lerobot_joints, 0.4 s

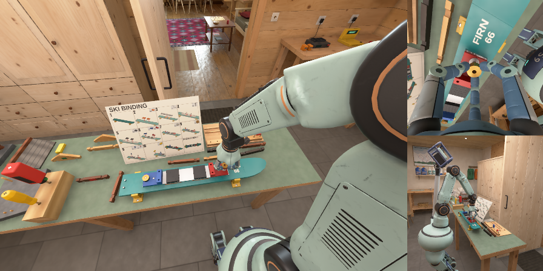R joints -12 6 134 -4 33 -159, 311 64 115, 1 -1 -100, -99 10 -1, 22, tips 0 -20 146, 16 9 146, -17 9 146. Torso joints 283. Base. Head -9 52. Camera 47 199 678, 61 -9 -78, -15 -99 0
{"j1.pos": -11.7, "j2.pos": 5.5, "j3.pos": 134.4, "j4.pos": -3.7, "j5.pos": 32.6, "j6.pos": -159.4, "grip.pos": 16, "thumb_x.pos": 0.0, "thumb_y.pos": -19.7, "thumb_z.pos": 145.9, "index_x.pos": 15.9, "index_y.pos": 8.7, "index_z.pos": 146.5, "middle_x.pos": -17.3, "middle_y.pos": 9.4, "middle_z.pos": 146.3, "t1.pos": 283.4, "forward.pos": 0.0, "left.pos": 0.0, "turn_left.pos": 0.0, "pan.pos": -8.6, "tilt.pos": 51.6}

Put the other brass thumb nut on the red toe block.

{"j1.pos": -11.5, "j2.pos": 7.0, "j3.pos": 134.6, "j4.pos": -3.7, "j5.pos": 30.9, "j6.pos": -159.4, "grip.pos": 5, "thumb_x.pos": 0.0, "thumb_y.pos": -14.3, "thumb_z.pos": 143.9, "index_x.pos": 9.4, "index_y.pos": 4.1, "index_z.pos": 143.4, "middle_x.pos": -11.1, "middle_y.pos": 5.4, "middle_z.pos": 143.2, "t1.pos": 283.4, "forward.pos": -0.1, "left.pos": 0.1, "turn_left.pos": 0.0, "pan.pos": -8.6, "tilt.pos": 51.6}
